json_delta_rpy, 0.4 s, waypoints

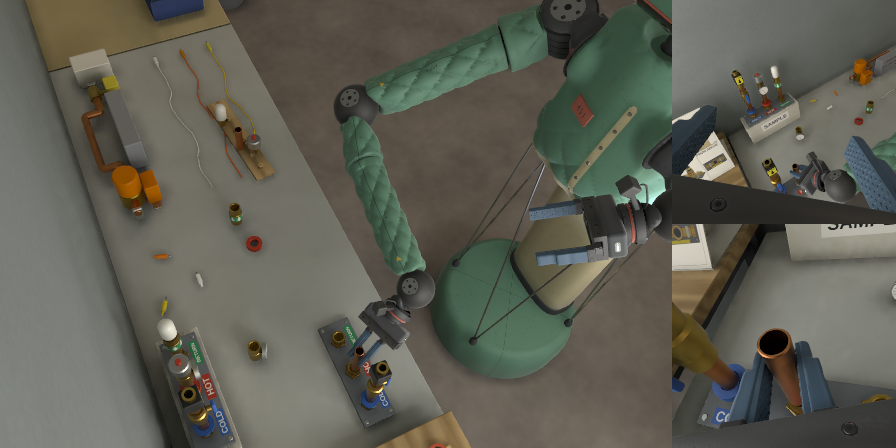R 803 176 123, 80 29 -52, 34 -94 0, 21. L 567 260 660, 82 -42 -38, -55 -75 -37, 110. Base. Camera 1135 554 1523, -27 -44 -86, -90 43 6

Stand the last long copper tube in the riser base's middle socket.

{"right": {"position": {"x": -0.5, "y": -2.7, "z": 0.3}, "grip": 0.00}, "left": {"rotation": {"roll": 0.1, "pitch": 0.0, "yaw": 0.0}}, "base": {"forward": -0.1, "left": 0.1, "turn_left": 0.0}}
